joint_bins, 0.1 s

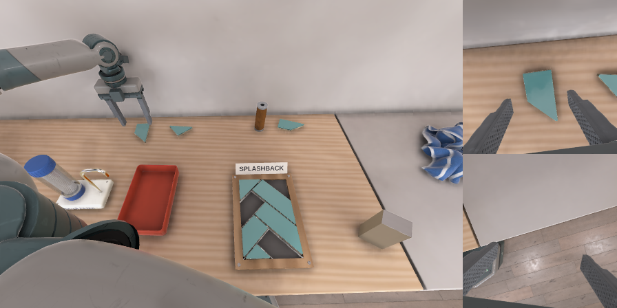R joints -3 110 8 104 111 -89 15, 446 -580 270, 0 0 -100, 0 -100 0, 128. L joints 89 83 -97 101 88 -82 48, 486 583 61, 0 0 -100, 48 -88 0, 85. Torso joints 708. Base. Head 24 52. Camera 122 31 576, 56 25 -79, 41 -91 0

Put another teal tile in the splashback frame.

128 128 128 128 128 128 128 255 128 128 128 128 128 128 128 169 128 128 128 128 128 128
